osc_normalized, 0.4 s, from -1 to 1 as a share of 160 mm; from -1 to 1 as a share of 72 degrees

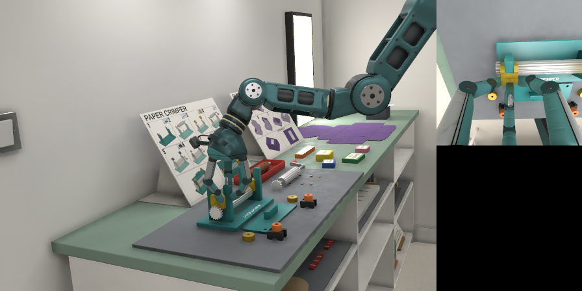R 603 40 951, 4 -2 -100, -85 -52 -2, 23, tips 0 -23 152, 21 12 152, -11 6 148. Base. Camera 561 1089 1277, 6 -98 -19, -100 -4 -7

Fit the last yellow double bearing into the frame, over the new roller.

[0.000, 0.000, -0.043, 0.000, 0.000, 0.000, 0.90, 0.000, 0.000, 0.000, -0.001, 0.012, 0.000, 0.006, -0.007, 0.000, 0.000, 0.000, 0.000]
